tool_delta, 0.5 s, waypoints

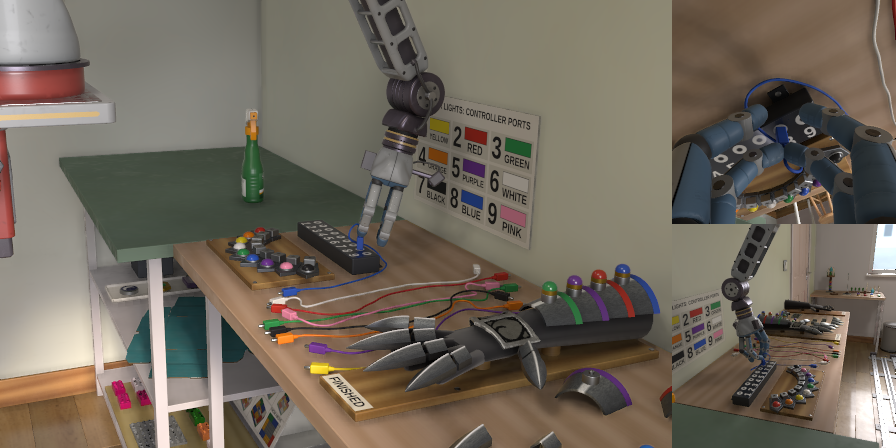R 69 392 1374, -27 95 -13, -3 -14 -99, 26, tips 18 -21 147, 18 21 147, -18 6 142, -18 -7 143. Base. Camera 451, 0 26 96, 100 -1 0

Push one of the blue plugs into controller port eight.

R499501496500501499482t500507498i500489497m500498501r500502501 B500500500
